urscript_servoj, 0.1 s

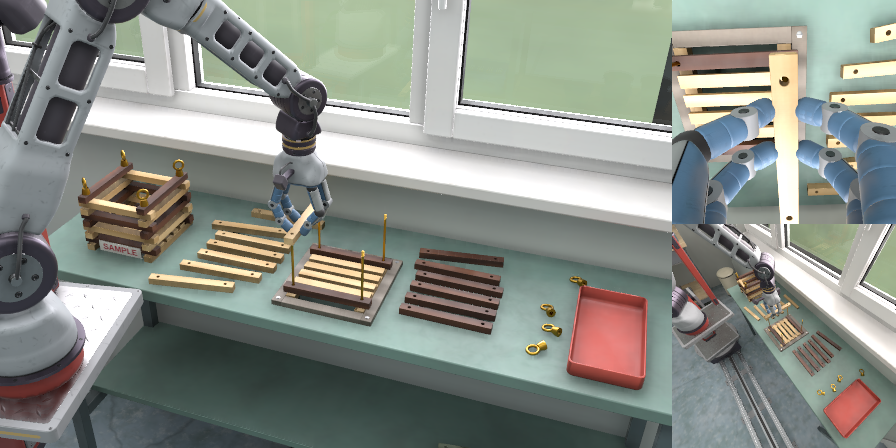R joints -43 24 110 0 46 -125, 681 350 864, 0 0 -100, -98 21 0, 12, tips 19 -13 146, 18 16 146, -18 16 146, -18 -12 145. Torso joints 296. Base. Camera 932 -828 1584, -13 85 -52, 99 16 0
servoj([-0.7582, 0.4195, 1.9208, 0.0062, 0.8010, -2.1789])
rq_move(230)
set_thumb([0.019, -0.013, 0.146])
set_index([0.018, 0.016, 0.146])
set_middle([-0.018, 0.016, 0.146])
set_ring([-0.018, -0.012, 0.145])
set_torso([0.296])
set_base([0.000, 0.000, 0.0000])

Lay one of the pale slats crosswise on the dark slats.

rq_move(254)
set_thumb([0.019, -0.001, 0.141])
set_index([0.018, -0.002, 0.138])
set_middle([-0.018, -0.001, 0.139])
set_ring([-0.018, 0.004, 0.138])
set_base([0.000, 0.000, -0.0001])
